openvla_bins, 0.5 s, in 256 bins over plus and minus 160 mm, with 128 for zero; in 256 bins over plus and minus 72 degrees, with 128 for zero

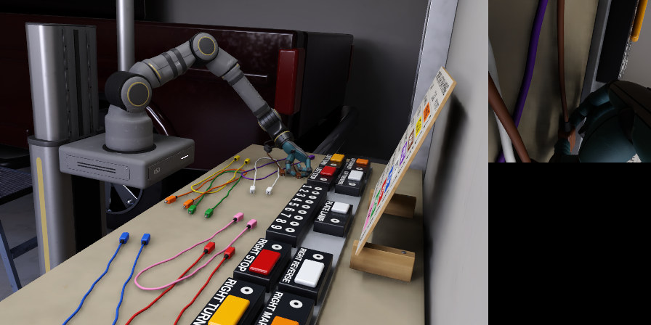R 169 45 1348, -10 87 -48, 99 13 5, 6, tips 14 25 91, 15 50 92, 5 37 63. Base. Camera 432, 6 -95 -29

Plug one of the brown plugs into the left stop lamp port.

128 128 128 128 128 128 0 129 135 125 129 122 125 128 128 125 128 128 128
